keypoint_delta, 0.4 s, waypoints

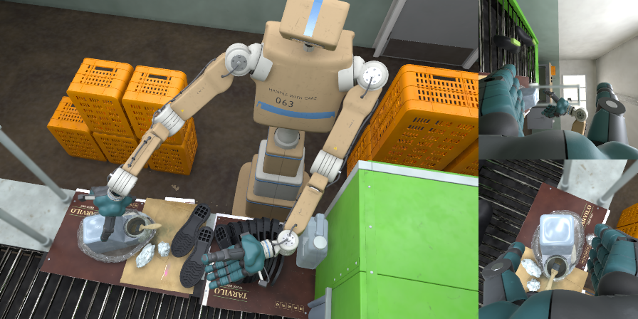R -491 1239 471, -48 87 -10, -22 -1 97, 140, tips 0 -85 180, 43 81 184, 14 81 184, -14 81 184, -43 81 184. L -71 1139 261, -96 0 -29, -1 -100 2, 156, tips 0 96 180, 43 -93 184, 14 -93 184, -14 -93 184, -43 -93 184. Camera 1480, 2 86 50, 100 -2 0

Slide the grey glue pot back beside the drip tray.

done
